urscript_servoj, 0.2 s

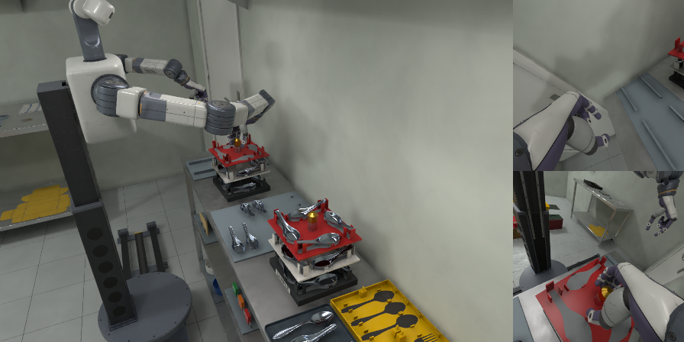R joints 74 27 -84 68 117 -87 -73, 519 -102 226, -23 -10 -97, -43 90 0, 46, tips 15 17 124, 21 77 125, 5 79 125, -12 82 122, -27 81 109. L joints 71 76 -78 127 52 -65 57, 490 304 291, 0 0 -100, -100 0 0, 19, tips 15 -23 124, 15 -70 126, 6 -43 73, -10 -40 66, -21 -39 59. Torso joints 850. Base. Camera 8 -1467 847, 35 81 -46, 90 -42 -5
servoj([1.2942, 0.4798, -1.4602, 1.1951, 2.0428, -1.5194, -1.2733]) # right
rq_move(132) # right
set_thumb([0.015, 0.017, 0.124]) # right
set_index([0.021, 0.077, 0.125]) # right
set_middle([0.005, 0.079, 0.125]) # right
set_ring([-0.012, 0.082, 0.122]) # right
set_little([-0.027, 0.081, 0.109]) # right
servoj([1.2455, 1.3266, -1.3652, 2.2086, 0.9085, -1.1422, 1.0009]) # left
rq_move(205) # left
set_thumb([0.015, -0.023, 0.124]) # left
set_index([0.015, -0.070, 0.126]) # left
set_middle([0.006, -0.043, 0.073]) # left
set_ring([-0.010, -0.040, 0.066]) # left
set_little([-0.021, -0.039, 0.059]) # left
set_torso([0.850])
set_base([0.000, 0.000, 0.0000])

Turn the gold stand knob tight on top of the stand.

servoj([1.3112, 0.3779, -1.4664, 1.0458, 2.0440, -1.5314, -1.3063]) # right
rq_move(134) # right
set_middle([0.004, 0.078, 0.125]) # right
set_ring([-0.012, 0.078, 0.122]) # right
set_little([-0.027, 0.079, 0.109]) # right
servoj([1.2439, 1.3254, -1.3663, 2.2092, 0.9053, -1.1416, 1.0034]) # left
rq_move(206) # left
set_middle([0.006, -0.044, 0.073]) # left
set_torso([0.851])
set_base([0.000, 0.000, -0.0001])
